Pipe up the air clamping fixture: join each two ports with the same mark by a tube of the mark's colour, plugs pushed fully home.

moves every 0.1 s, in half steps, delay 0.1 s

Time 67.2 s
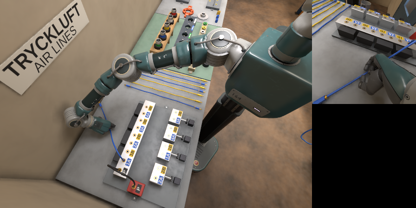C561 R437701326492591541590524465007t517531607i518563608m506544574r491541566l479539559e478614348

Re515500464
R506496501e515502466
Re512504472
hold
hold
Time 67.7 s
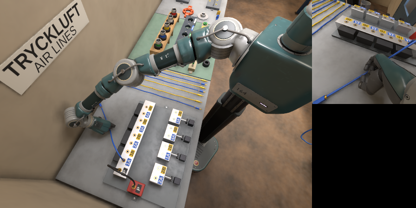C561 R437701326492591541590524465007t517531607i518563608m506544574r491541566l479539559e481613341

hold
hold
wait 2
B500500499
R506496499500498500500 B501501497
B502502495
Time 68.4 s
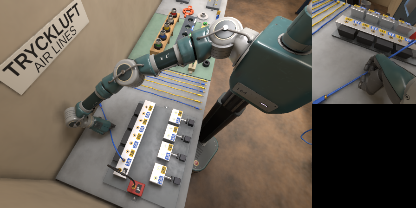C561 R437701326492591541590524465007t517531607i518563608m506544574r491541566l479539559e481613341

R508496497500498500500 B504503494
R507496495500496500500 B505504493
R509496493 B506505491
R509496491500496500500 B506506489
R509496493500496502500 B507506487
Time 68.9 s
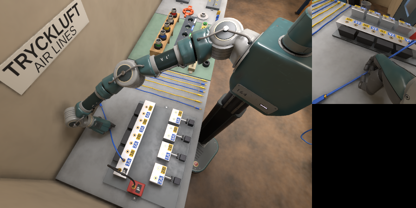C561 R436701326492591541591524465007t517531607i518563608m506544574r491541566l479539559e481613340

R509496491500494500500 B508506486
R509496491500494500500 B509507485
R509498489500492500500 B509508484
R509498489500492502500 B510509482
R510496486500492500500 B511509481
